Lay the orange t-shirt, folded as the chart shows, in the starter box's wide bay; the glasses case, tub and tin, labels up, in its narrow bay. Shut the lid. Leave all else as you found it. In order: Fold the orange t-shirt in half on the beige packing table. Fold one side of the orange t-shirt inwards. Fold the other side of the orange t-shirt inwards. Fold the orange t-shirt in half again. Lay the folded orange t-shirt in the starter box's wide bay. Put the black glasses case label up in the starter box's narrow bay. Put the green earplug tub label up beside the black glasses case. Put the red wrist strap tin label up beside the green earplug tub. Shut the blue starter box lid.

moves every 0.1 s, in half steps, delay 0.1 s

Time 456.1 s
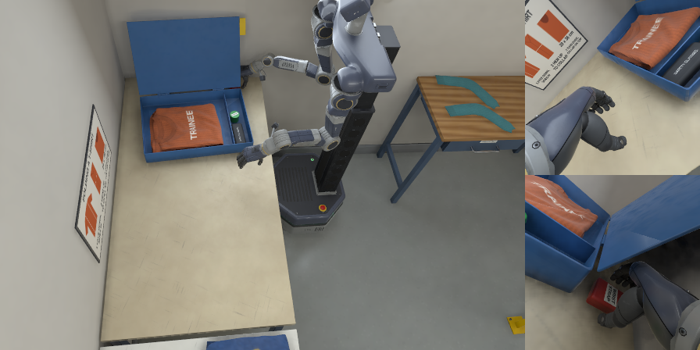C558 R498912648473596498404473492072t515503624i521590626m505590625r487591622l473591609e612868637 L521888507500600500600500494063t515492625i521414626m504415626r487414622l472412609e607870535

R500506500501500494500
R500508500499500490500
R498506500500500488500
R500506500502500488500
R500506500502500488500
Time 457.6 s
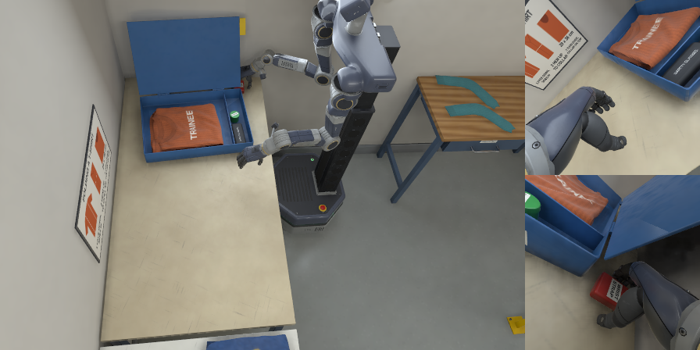C558 R506915649491600499401491491073t516502624i521590626m505590625r487591622l473591609e611869636 L521888507500600500600500494063t515492625i521414626m504415626r487414622l472412609e607870535

R520498501501500496500
R520500501
R520500501498500498500t500501500
R520498503500500498500
R522498503501500496500
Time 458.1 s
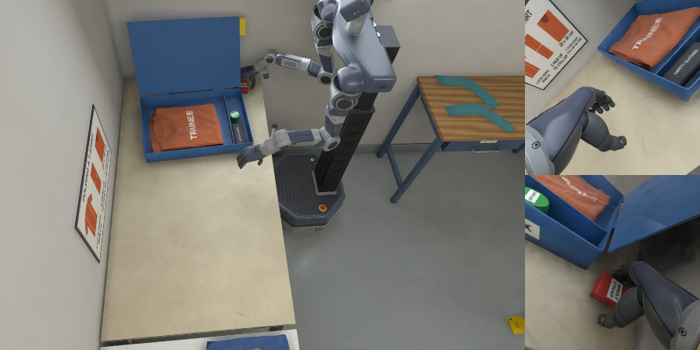C558 R511915650494600499401494491073t515503624i521590626m505590625r487591622l473591609e615867637 L521888507500600500600500494063t515492625i521414626m504415626r487414622l472412609e607870535

R520500503
R520500503500500498500
R522498503501500496500
R520498501501500496500
R518500502
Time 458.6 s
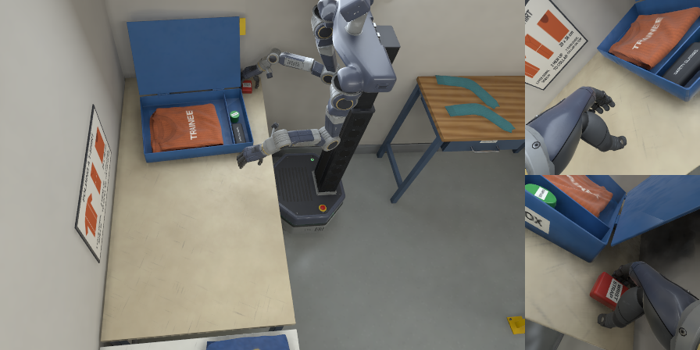C558 R517915651497600500400497492072t515503624i521590626m505590625r487591622l473591609e619866637 L521888507500600500600500494063t515492625i521414626m504415626r487414622l472412609e607870535

R518500502500500498500
R514498502
R510498501500500498500
R506500501
hold
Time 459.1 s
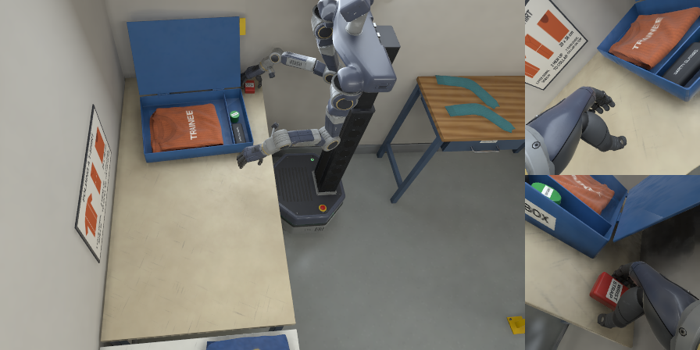C558 R520915651499600500400499492072t515503624i521590626m505590625r487591622l473591609e621865637 L521888507500600500600500494063t515492625i521414626m504415626r487414622l472412609e607870535

hold
R498498498
R494498497500502498500
R491498493
R492498487t500501500i500501500r500499500
R496498485i500499500
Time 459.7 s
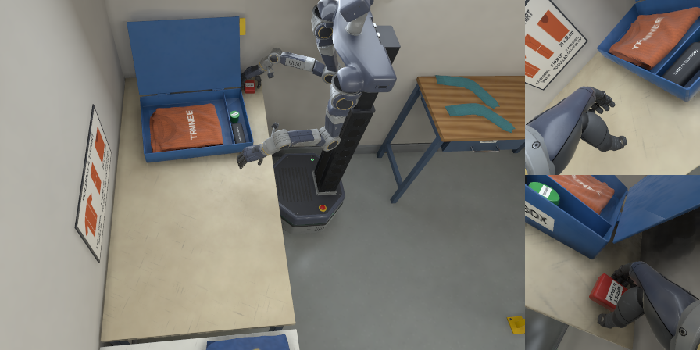C558 R519915650500600500400500492072t515503624i521590626m505590625r487591622l473591609e620866637 L521888507500600500600500494063t515492625i521414626m504415626r487414622l472412609e607870535

R498498486
hold
hold
hold
Rt500502500r500498500l500499500
Rt500509500i500497500m499498500
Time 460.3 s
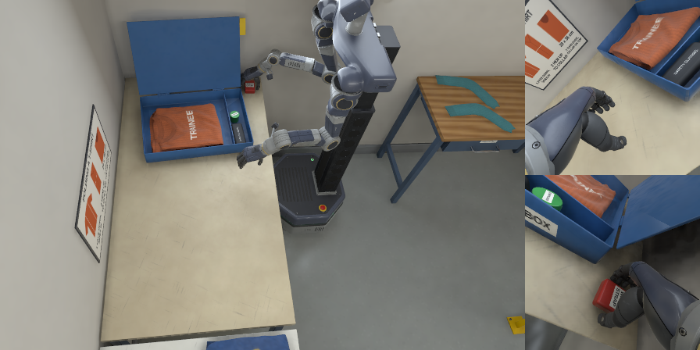C558 R518914648500600500400500492071t515504624i521589626m505590625r487590622l473591609e620866637 L521888507500600500600500494063t515492625i521414626m504415626r487414622l472412609e607870535

Rt500503500i499500500m499499500
Rt500509500i500495500m500496500
Rt500499500i500498500r500497500l499501499
Rt500504500i500499500m500499500l499501499
Rt500498500i500499500m500498500l499501499
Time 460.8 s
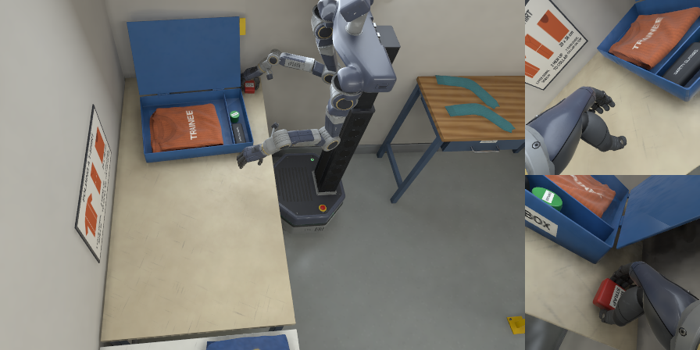C558 R518914648500600500400500492060t515511624i521586626m504587625r487588622l474586610e620866637 L521888507500600500600500494063t515492625i521414626m504415626r487414622l472412609e607870535

Rl500498500
Rt500501500i500496500m500495500r500497500l499502499
Rt500503500i500500499m500499500l499502498
Rt500510500i500497500m500498500
Rt501516498i500494499m500497499
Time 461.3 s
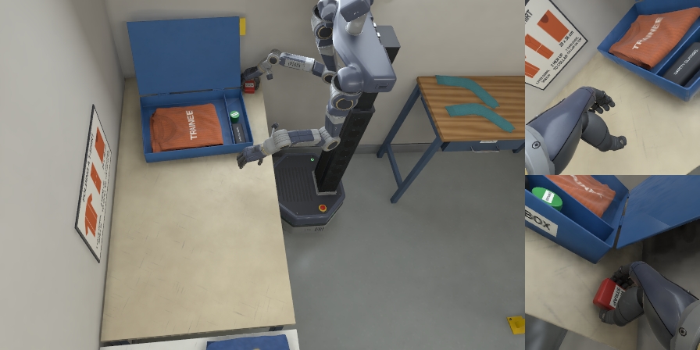C558 R518914648500600500400500492057t515512624i521583625m504583625r488583622l473583611e620866637 L521888507500600500600500494063t515492625i521414626m504415626r487414622l472412609e607870535

Rt501520496i500490499m500494499r500496500l499497499
Rt501521496i500488499m500493499r500495500
Rt501524495i500485499m500492499r500496499
Rt501526494m500492499r500496499
Rt501528493i500483498m500490498r500496499l501497500
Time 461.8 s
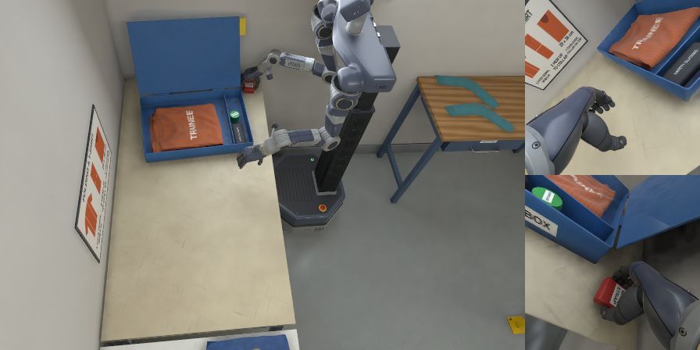C558 R518915648500600500400500492051t516517624i521582625m504582625r487582622l472581609e620866637 L521888507500600500600500494063t515492625i521414626m504415626r487414622l472412609e607870535

hold
Rt501529493
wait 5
R502496498
R502490498t499529493m501491499r501496500
R504482499
R504478497
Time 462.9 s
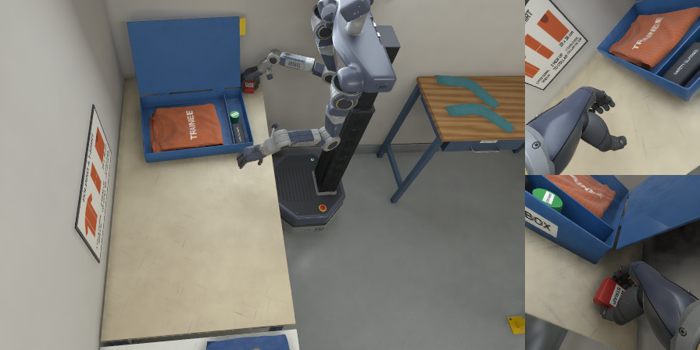C558 R518914647500600500400500492050t516516624i521582625m504581625r487581621l473580609e620866637 L521888507500600500600500494063t515492625i521414626m504415626r487414622l472412609e607870535

R504476497
R504472497
R503474496
R503476496
R502482498
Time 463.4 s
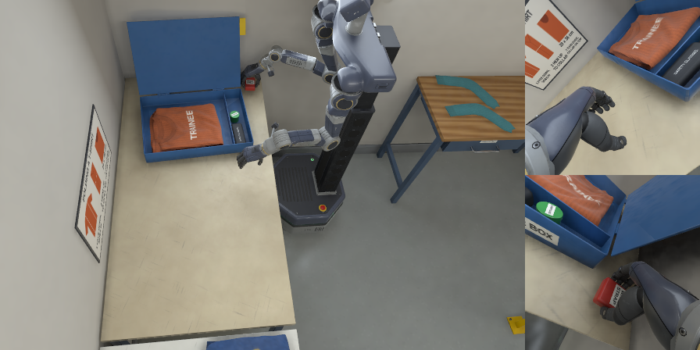C558 R519907646500600500400500493050t516516624i521582625m504581625r488581622l473580609e620866637 L521888507500600500600500494063t515492625i521414626m504415626r487414622l472412609e607870535

R502488498
R502492500
hold
hold
hold
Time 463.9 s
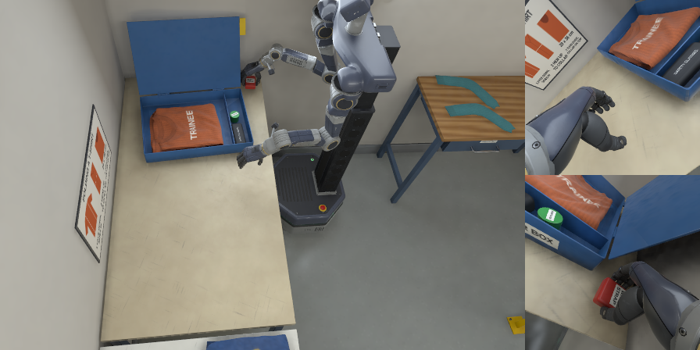C558 R519905646500600500400500492050t516516624i521582625m504581625r488581622l473580609e620866637 L521888507500600500600500494063t515492625i521414626m504415626r487414622l472412609e607870535

R503494494500504500500
R503488490500510500500
R504482486500516500500
R504476482500520500500
R505474478500522500500
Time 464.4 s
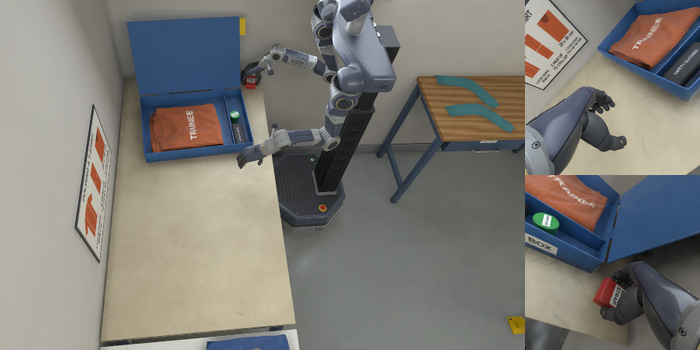C558 R519902644500600500400500501050t516516624i521582625m504581625r488581622l473580609e621865637 L521888507500600500600500494063t515492625i521414626m504415626r487414622l472412609e607870535

R505474476500524500500
R505476474500526500500
R503476476500526500500
R503480476500526500500
R503484476500526500500
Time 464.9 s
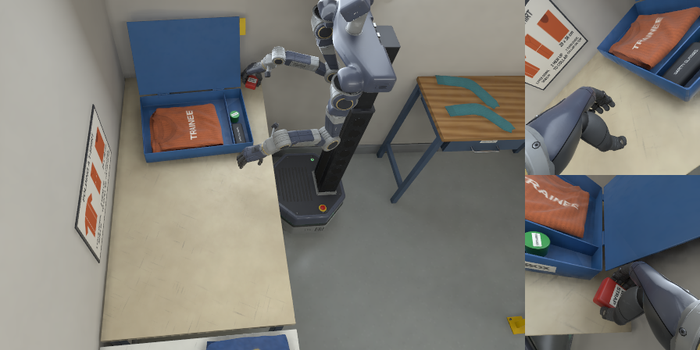C558 R520895637500600500403500525050t516516624i521582625m504581625r488581622l473580609e621865639 L521888507500600500600500494063t515492625i521414626m504415626r487414622l472412609e607870535

R503486476500526500500
R503488476500526500500
R499492476500526500500
R495492475500526500500
R491492475500526500500
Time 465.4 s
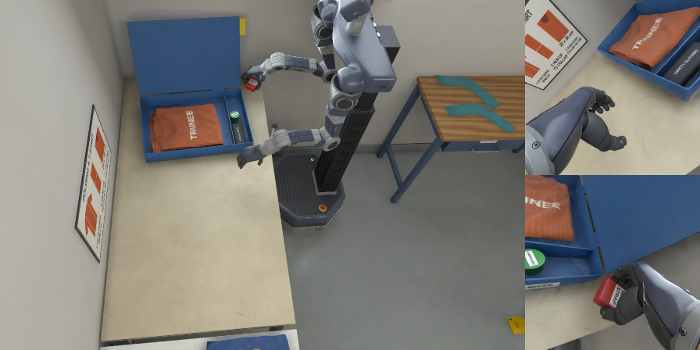C558 R520892631499600500412499548050t516516624i521582625m504581625r488581622l473580609e616867640 L521888507500600500600500494063t515492625i521414626m504415626r487414622l472412609e607870535

R489492474500524500500
R487494474500524498500
R485494474500526498500
R483494476498526500500
R481494475500526500500
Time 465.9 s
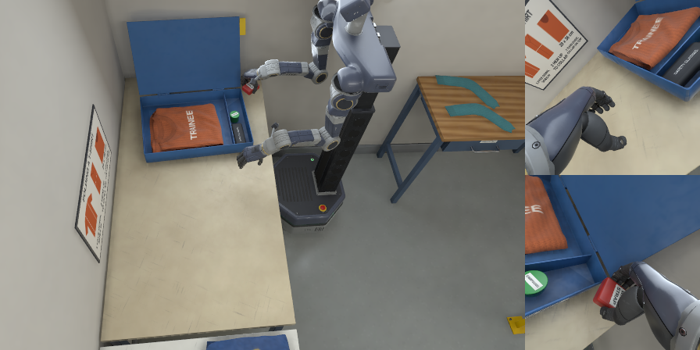C558 R516891623500600500426500568050t516516624i521582625m504581625r488581622l473580609e602870640 L521888507500600500600500494063t515492625i521414626m504415626r487414622l472412609e607870535

R481496477500526500500
R479496477500524500500
R479498479500524500500t498529492
R478498481500524500500
R474500482500524500500
